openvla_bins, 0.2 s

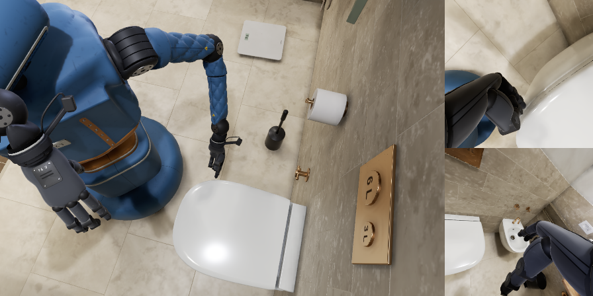R -272 93 587, 0 37 93, 50 80 -32, 96, tips 17 -13 122, 29 106 123, 6 107 125, -18 107 121. L -31 114 1225, -25 97 -5, -9 -8 -99, 0, tips 23 -44 81, 24 -47 124, 6 -44 75, -13 -40 67. Camera 1168, -1 -37 -93

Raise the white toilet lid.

128 128 128 128 128 128 255 128 128 128 128 128 128 128 128 128 128 128 128 129 132 127 128 128 128 0 128 128 128 128 128 128 128 128 128 128 128 128
